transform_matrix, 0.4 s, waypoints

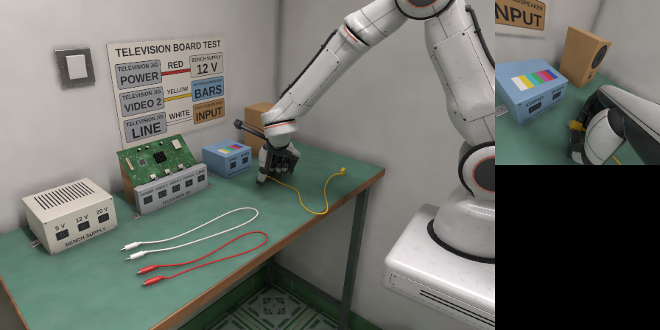R 638 -32 -3, 25 7 -97, 28 -96 0, 6, tips 25 46 154, 25 84 156, 9 62 105, -14 57 93, -30 55 84. Base. Camera 45 789 508, 57 -71 -41, -78 -63 0
matrix: 0.929 0.275 0.248 0.638 0.265 -0.961 0.072 -0.032 0.258 -0.002 -0.966 -0.003; gripper: 0.006; thumb: 0.025 0.046 0.154; index: 0.025 0.084 0.156; middle: 0.009 0.062 0.105; ring: -0.014 0.057 0.093; little: -0.030 0.055 0.084
base: 0.000 0.000 0.000

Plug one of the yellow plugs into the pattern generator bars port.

matrix: 0.930 0.274 0.246 0.638 0.265 -0.962 0.072 -0.032 0.257 -0.002 -0.966 -0.005; gripper: 0.000; thumb: 0.025 0.050 0.153; index: 0.026 0.080 0.155; middle: 0.009 0.061 0.096; ring: -0.014 0.057 0.086; little: -0.029 0.057 0.078
